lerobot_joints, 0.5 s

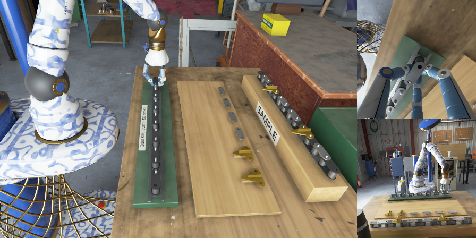R joints -57 19 -21 115 10 47 30, 363 259 44, -1 1 -100, 100 1 -1, 8, tips 0 -15 146, 8 7 143, -8 7 143. Torso joints 503. Base. Camera 381 -628 533, 7 79 -60, 100 -5 5
{"j1.pos": -57.5, "j2.pos": 19.1, "j3.pos": -20.5, "j4.pos": 115.4, "j5.pos": 10.3, "j6.pos": 47.2, "j7.pos": 30.2, "grip.pos": 5, "thumb_x.pos": 0.0, "thumb_y.pos": -14.6, "thumb_z.pos": 145.7, "index_x.pos": 7.9, "index_y.pos": 7.0, "index_z.pos": 143.4, "middle_x.pos": -7.6, "middle_y.pos": 7.2, "middle_z.pos": 143.3, "t1.pos": 502.8, "forward.pos": 0.0, "left.pos": 0.0, "turn_left.pos": 0.0}

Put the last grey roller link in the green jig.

{"j1.pos": -57.2, "j2.pos": 19.8, "j3.pos": -20.3, "j4.pos": 115.7, "j5.pos": 10.6, "j6.pos": 46.3, "j7.pos": 29.9, "grip.pos": 0, "thumb_x.pos": 0.0, "thumb_y.pos": -9.2, "thumb_z.pos": 143.4, "index_x.pos": 6.6, "index_y.pos": 3.3, "index_z.pos": 142.2, "middle_x.pos": -6.3, "middle_y.pos": 4.0, "middle_z.pos": 142.3, "t1.pos": 502.9, "forward.pos": 0.1, "left.pos": -0.1, "turn_left.pos": 0.0}
